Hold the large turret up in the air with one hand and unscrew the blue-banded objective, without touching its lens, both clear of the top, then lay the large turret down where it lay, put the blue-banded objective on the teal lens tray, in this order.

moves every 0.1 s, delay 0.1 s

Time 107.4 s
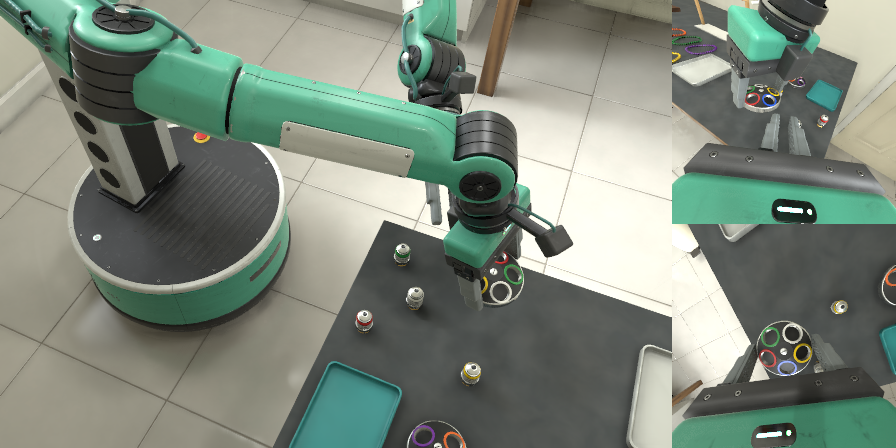C553 R549668352524597493437511423080e445600378 L535660370505542410400499494015e526593503

R508506501496488499500
R507510501495486499500 L499499501
R504513502494485499500
R501513501494485498500
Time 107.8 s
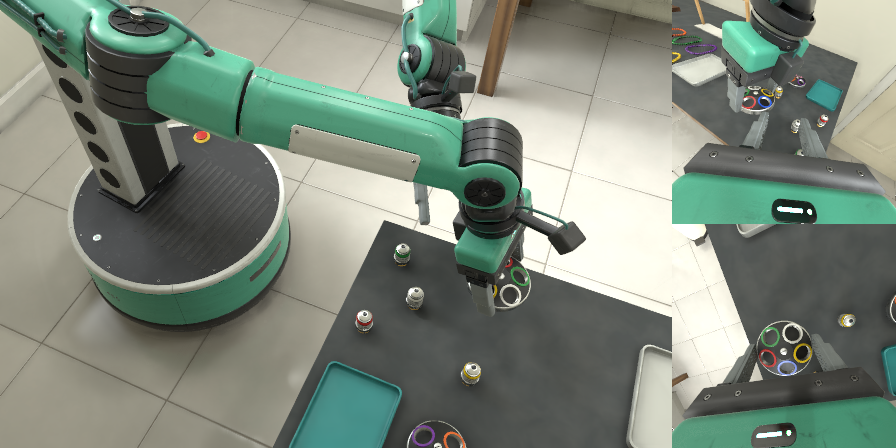C553 R552672352526596492452506412080e448604380 L535660370505542410400499494046e526593503

R500514501495486499500
R499516501496489499500
R500517502498493499500
R499515501499497500500
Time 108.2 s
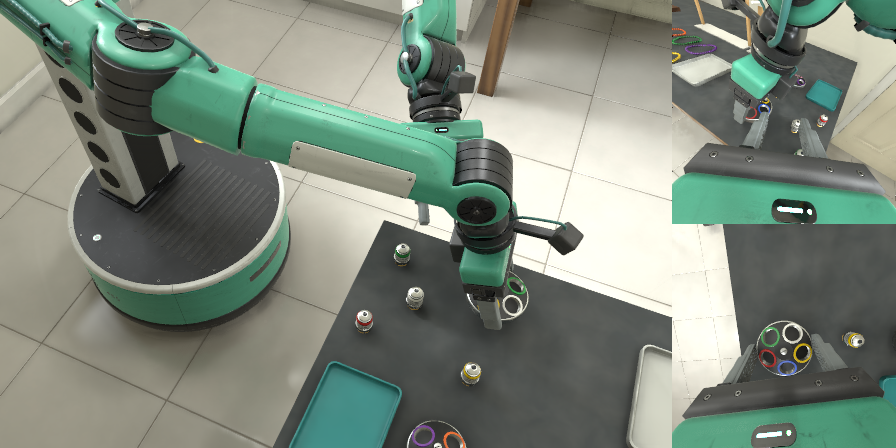C553 R553680352530595491470500405080e448609381 L535660370505542410400499494046e526593503

R498512502
R498508502
R498506502
R499504502
